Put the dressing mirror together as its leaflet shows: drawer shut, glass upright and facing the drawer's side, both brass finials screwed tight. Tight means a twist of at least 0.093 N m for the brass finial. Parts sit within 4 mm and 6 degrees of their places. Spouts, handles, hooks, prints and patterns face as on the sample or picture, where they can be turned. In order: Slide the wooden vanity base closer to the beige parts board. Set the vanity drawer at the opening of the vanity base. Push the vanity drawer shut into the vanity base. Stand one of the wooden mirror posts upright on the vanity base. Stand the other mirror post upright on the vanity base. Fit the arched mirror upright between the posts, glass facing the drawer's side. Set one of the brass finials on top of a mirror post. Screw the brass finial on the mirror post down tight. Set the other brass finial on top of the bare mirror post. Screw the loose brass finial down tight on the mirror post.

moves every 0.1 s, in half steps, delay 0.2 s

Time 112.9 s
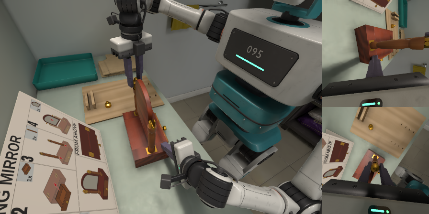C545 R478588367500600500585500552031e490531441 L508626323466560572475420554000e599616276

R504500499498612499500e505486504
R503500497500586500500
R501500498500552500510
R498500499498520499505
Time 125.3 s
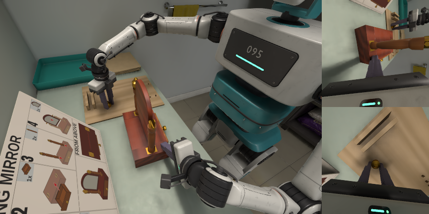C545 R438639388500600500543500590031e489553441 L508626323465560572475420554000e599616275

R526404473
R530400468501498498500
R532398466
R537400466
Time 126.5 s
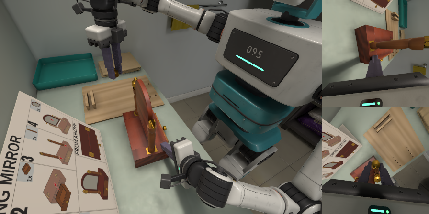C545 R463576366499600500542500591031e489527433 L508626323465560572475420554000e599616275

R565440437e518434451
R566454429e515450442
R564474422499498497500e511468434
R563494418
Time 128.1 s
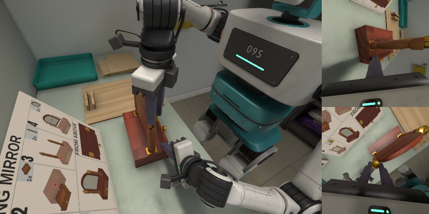C545 R498584319500600500539500592031e493519394 L508626323465560572475420554000e600616275

R498506499
R498514499
R496518499
R496516499
R498514499
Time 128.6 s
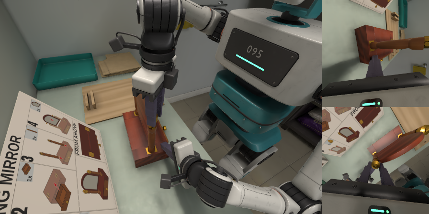C545 R498585318500600500539500592031e493520393 L508626323465560572475420554000e600616275

R497512501
R498508499
hold
hold
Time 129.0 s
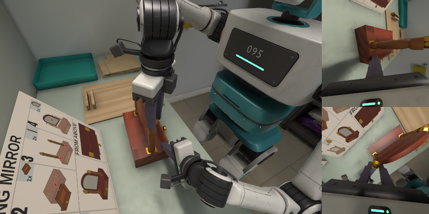C545 R498587318500600500540500592031e492520393 L508626323465560572475420554000e599616275

R498502499
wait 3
R498504499500514500504
R496506499500536500500
R495508496500570500500
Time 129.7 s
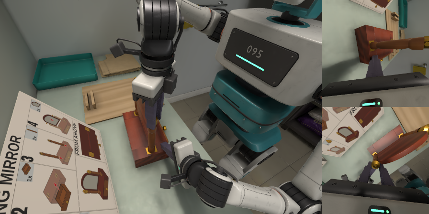C545 R498587318500600500541500591031e493520393 L508626323465560572475420554000e600616275

R493508496500600500500
R493508496500614500500
R492508497500618500500e511478497
R492508499500618500500e511476499
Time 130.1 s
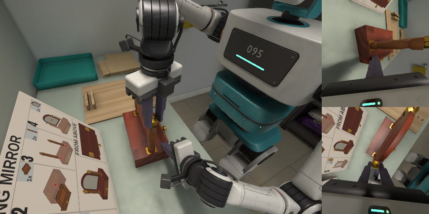C545 R497587318500600500585500552031e494518392 L508626323465560572475420554000e599616275

R492508499500612500500e511480499
R493508502500586500500
R496508501500552500510
R498508499500508500505
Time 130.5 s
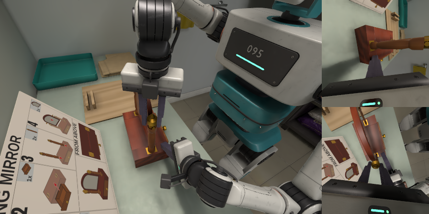C545 R496587318500600500598500478031e496514392 L508626323465560572475420554000e600616275

R500508500500468500500
R501506498500428500500
R503500497500398500500
R504500499500388500500
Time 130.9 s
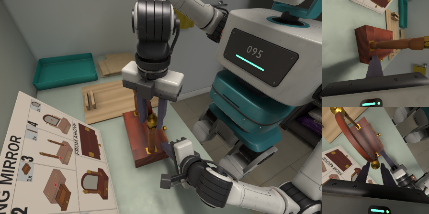C545 R496588318500600500597500476041e495515392 L508626323465560572475420554000e599616275

R504502501500384500500e491516501
R503502503501384498500
R503502505503390499500
R501502503500414500500
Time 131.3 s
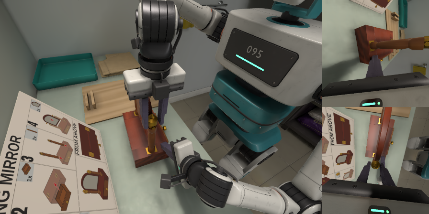C545 R498588318500600500581500558036e493519393 L508626323465560572475420554000e599616275

R499502502500448500488
R497502501500492500500
R497502497500532500500
R495500496500572500500e508482494
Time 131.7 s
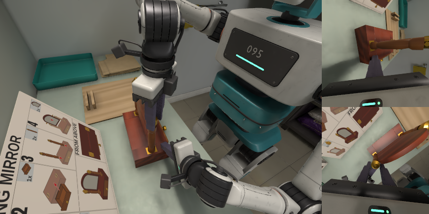C545 R498588318499600500540500592036e492521393 L508626323465560572475420554000e600616275

R493502496500602500500
R493502496500614500500
R491500497500618500500
R490500499498618499500e511476499
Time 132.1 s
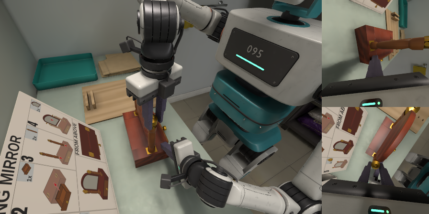C545 R497588318500600500585500552031e494518392 L508626323465560572475420554000e600616275

R492500499498610499504e512474502
R494500500500584500500
R496500501500552500510
R496500499500508500505
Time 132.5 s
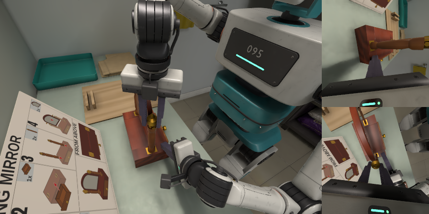C545 R496588318500600500596500471031e496513392 L508626323465560572475420554000e600616275

R498502499500468500500
R503502499500428500500
R504502499500398500500
R504502499500386500500
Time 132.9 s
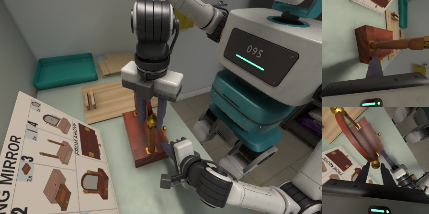C545 R496588317500600500597500475040e495515392 L508626323465560572475420554000e600616275

R504502501501384498500
R503502503501382498500e493514502
R503502503500388500500
R501502503500416500500
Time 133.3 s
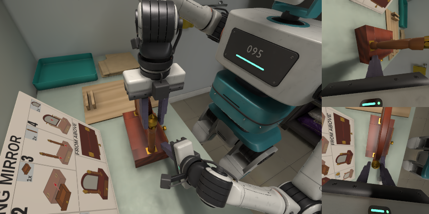C545 R498588318500600500581500558036e493519393 L508626323465560572475420554000e600616275

R499502504502450501488
R497502501500492500500
R497502497500532500500
R495502496500572500500
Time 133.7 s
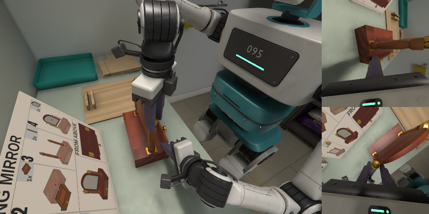C545 R498588318499600500540500592036e492521393 L508626323465560572475420554000e600616275

R494500494500602500500
R493500496500614500500e511478499
R492502497498616499500e511476499
R490502499498616499500e510478501
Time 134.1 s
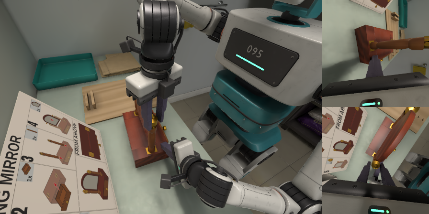C545 R497588318500600501586500552036e494518392 L508626323465560572475420554000e600616275

R490502499500610500500
R492502499500584500500
R494502500498552499510
R498502499500508500505
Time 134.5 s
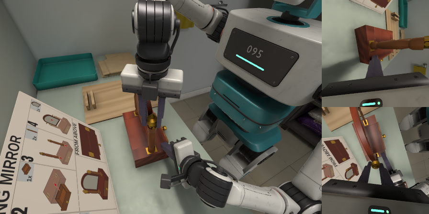C545 R496588317500600501596500471031e496514392 L508626323465560572475420554000e599616275

R501502498499468502500
R503502499500428500500
R503502499500398500500
R503502499500386500500
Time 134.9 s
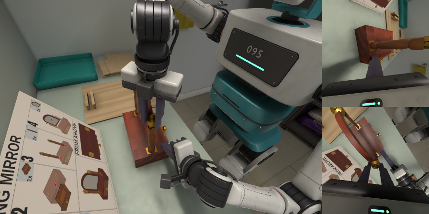C545 R496588317500600501597500475037e495515392 L508626323465560572475420554000e599616275

R504502501501384498500e491518501
R505500504501384498500
R503500503500388500500
R501502504500414500500
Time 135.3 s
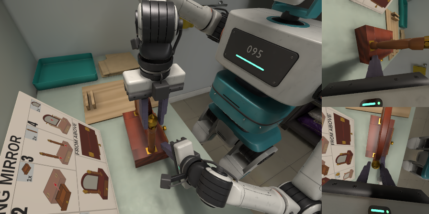C545 R498588318500600500582500558036e493519393 L508626323465560572475420554000e600616275

R499502502501446498500
R497502501501474498500
R498502499
hold
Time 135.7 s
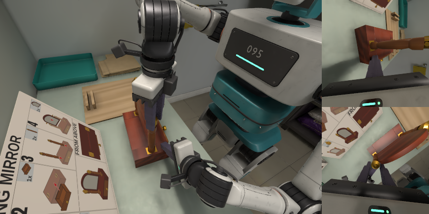C545 R498588318500600500537500593036e492522393 L508626323465560572475420554000e600616275

hold
R498502499500518500488
R496502499500542500500e504488499
R495502496500574500500
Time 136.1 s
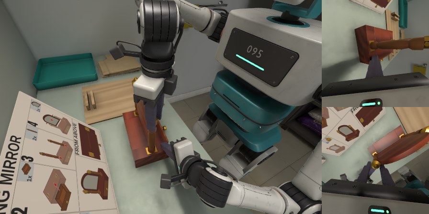C545 R498588318500600500542500591036e492522393 L508626323465560572475420554000e600616275

R494502494500602500500
R493502496500614500500
R491502497500616500500e511476499
R490502499500616500500
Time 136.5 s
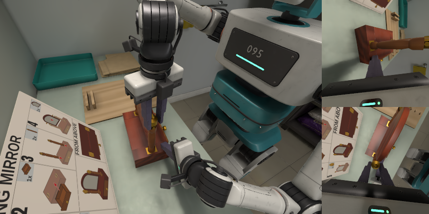C545 R497588318500600500591500542031e494518392 L508626323465560572475420554000e600616275

R491502501500610500500
R493502502500584500504
R496500501500552500510
R498500499500508500505
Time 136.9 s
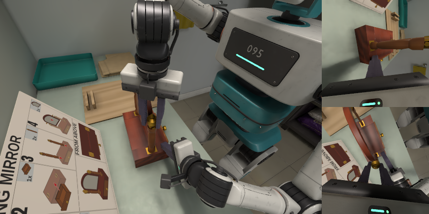C545 R496588318500600500594500465031e496514392 L508626323465560572475420554000e600616276

R498500499500468500500
R501500498500428500500
R504502499500398500500e494514500
R504504499500386500500
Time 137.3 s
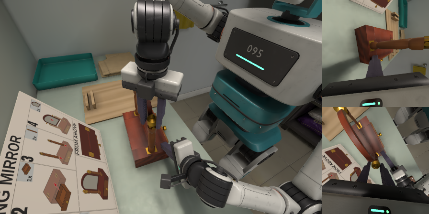C545 R496588317500600500599500485036e495515392 L508626323465560572475420554000e600616276

R504502501500384500500
R503502503502384501500
R503502503503388499500
R501502503501414498500
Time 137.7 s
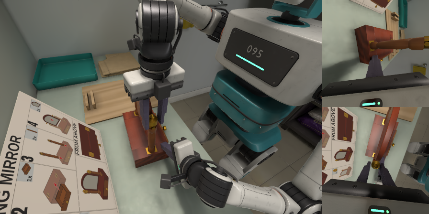C545 R498588318499600500574501567036e493520393 L508626323465560572475420554000e600616275

R499500502500450500488
R499502502500492500500e502494501
R496502499500532500500
R495502496500572500500
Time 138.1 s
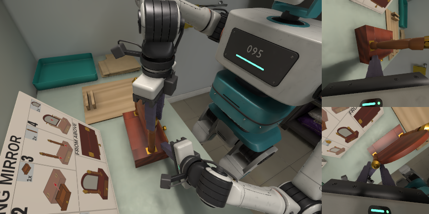C545 R498588318499600500542500591036e492521393 L508626323465560572475420554000e600616275

R494502494500602500500
R491502495500614500500
R491500497498616499500e511476499
R490500499498616499504
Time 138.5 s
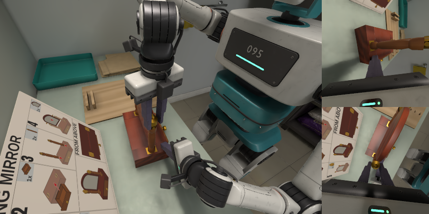C545 R497588318500600501591500542031e494518392 L508626323465560572475420554000e600616275

R492500499500612500500
R494500500500586500500
R496500501499550502510
R496500499500508500505
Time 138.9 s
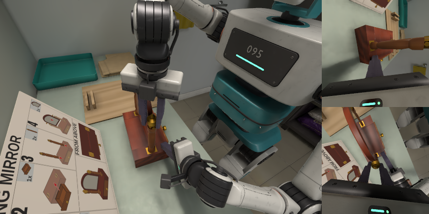C545 R496588318500600501593500465031e496514392 L508626323465560572475420554000e600616275

R499502497500468500500
R503504499500428500500
R504502499500398500500
R504502501501386498500e491516501
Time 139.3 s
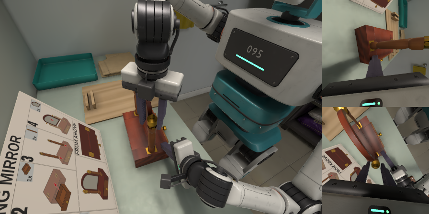C545 R496588317500600500599500484036e495515392 L508626323465560572475420554000e600616275

R504502501501384498500
R503502503500382500500
R503502503500388500500
R501502503500416500500
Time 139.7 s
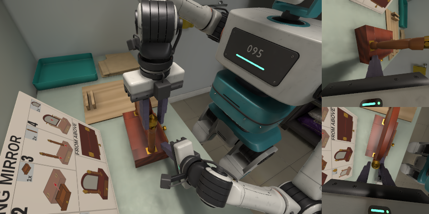C545 R498588318500600500574500567036e493520393 L508626323465560572475420554000e600616276

R499500502500450500488
R497502501503492499500
R496502499503532499500
R495502496500572500500e509480497
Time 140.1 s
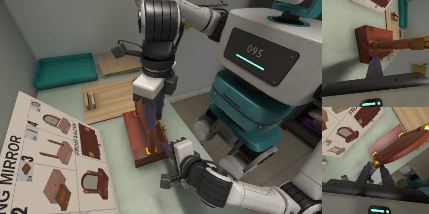C545 R498588318500600500542500591036e492522393 L508626323465560572475420554000e600616275

R494500494498602499500
R493500496500614500500
R491500495499616502500
R492500497499616502500
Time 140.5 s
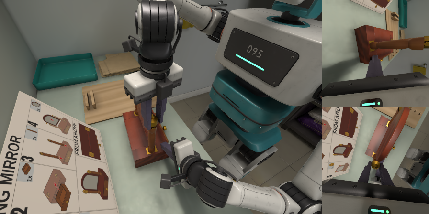C545 R497588318500600501591499542031e494518392 L508626323465560572475420554000e600616275

R490500499498612499500
R491500501498586499500
R494500500499550502510
R498500499499508502505e504490499
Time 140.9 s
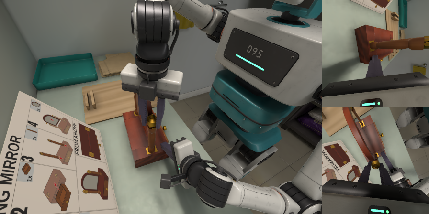C545 R496588318501600500593499464031e495515392 L508626323465560572475420554000e600616275

R499500497500468500500e501500498
R501500498500428500500
R503502499500398500500
R504502501500386500500
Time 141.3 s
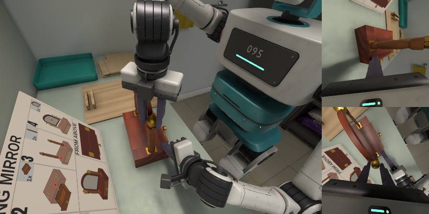C545 R496588317500600500599500484036e495515392 L508626323465560572475420554000e600616275

R506502502500382500500
R505502504500382500500e492514504
R503502503500390500500
R501502504503416499500
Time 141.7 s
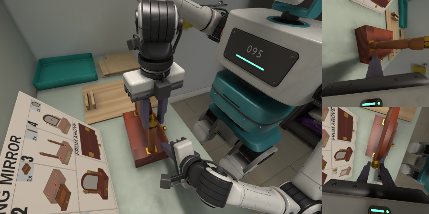C545 R498588318500600500574501567036e493520393 L508626323465560572475420554000e600616275

R499502502503446499500
R498502499500474500500
hold
hold
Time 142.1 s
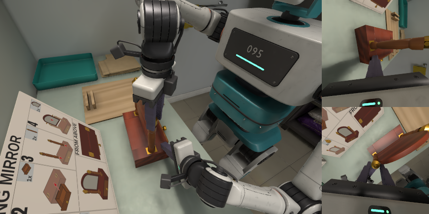C545 R498588318500600500537500593036e492522393 L508626323465560572475420554000e600616275

hold
R498502499500518500488
R498502499500542500500
R497502497500574500500
R493502496500602500500e509480497
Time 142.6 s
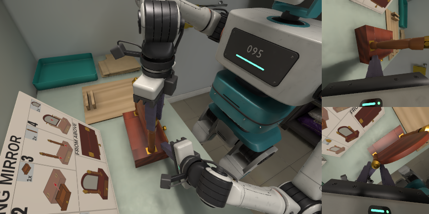C545 R498588318499600500546500589036e492521393 L508626323465560572475420554000e600616275

R491500495498612499500e511476497
R491500497498616499500e509480499
R490500499500616500500e509480499
R490500499500610500500e511480499
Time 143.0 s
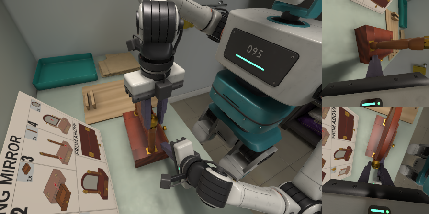C545 R497588318500600500595500532031e494517392 L508626323465560572475420554000e600616275

R492500499499586502504
R494500500499552502510
R496500501500508500505
R500500500500468500500
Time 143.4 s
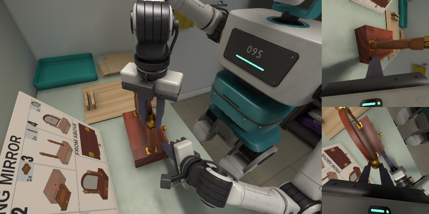C545 R496588318500600500592500461031e496514392 L508626323465560572475420554000e599616275

R503502499500428500500
R504502499500398500500
R504502499500386500500
R504502501500382500500e491516501
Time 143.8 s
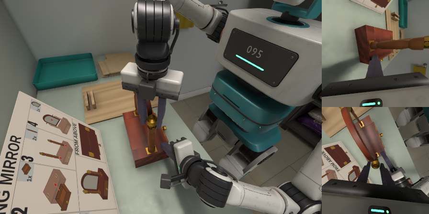C545 R496588317500600500600500495036e494517392 L508626323465560572475420554000e599616275

R503502503500382500500
R503502503500390500500
R501504504503416499500
R499502502502448501488
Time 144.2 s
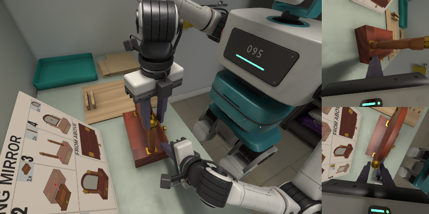C545 R498588318500600500567501575036e492521393 L508626323465560572475420554000e600616275

R500502500500492500500
R498502499500532500500
R495500496500572500500e508484496
R494500494498602499500
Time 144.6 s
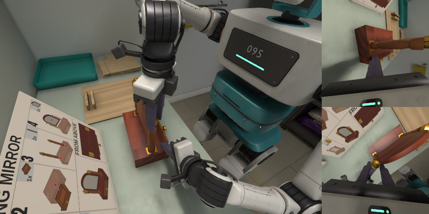C545 R498588318499600500546500589036e492522393 L508626323465560572475420554000e600616275

R491500495498614499500
R491500497500616500500e511478497
R491500497500618500500e511476497
R492500499500612500504e510478501
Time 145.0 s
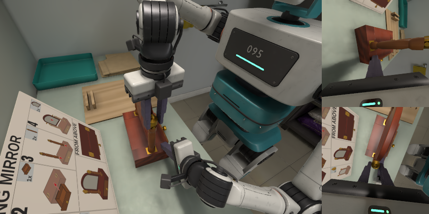C545 R497588318500600500591500542031e493519392 L508626323465560572475420554000e600616275

R491500501500584500500
R494500500500550500510
R496500499499508502505
R500500500499468502500
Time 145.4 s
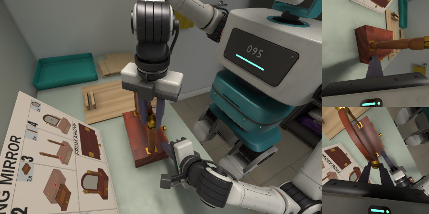C545 R496588318500600501592500461031e496514392 L508626323465560572475420554000e600616275

R503502499500428500500
R504502499501398498500
R504502501501386498500
R504502501500384500500e493516502
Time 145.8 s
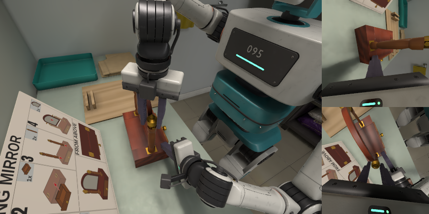C545 R496588317500600500600500495036e494517392 L508626323465560572475420554000e600616275

R505502504500384500500
R503502503500388500500
R501502503502414501500
R499502502502450501488
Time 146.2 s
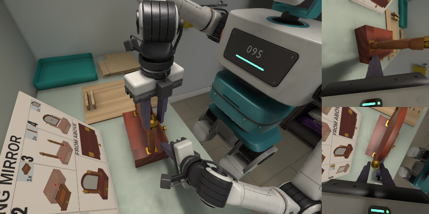C545 R498588318500600500567501574036e492521393 L508626323465560572475420554000e599616275

R498502499501492498500
R496502499501532498500
R495502496500572500500e507484498
R493500496500602500500
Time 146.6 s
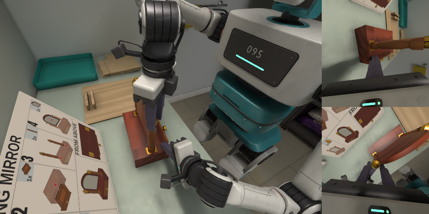C545 R498588318500600500546500589036e492522393 L508626323465560572475420554000e599616275

R491500495500614500500
R491500497500616500500
R492500499499616502504e511476499
R492500499499612502500e513474500
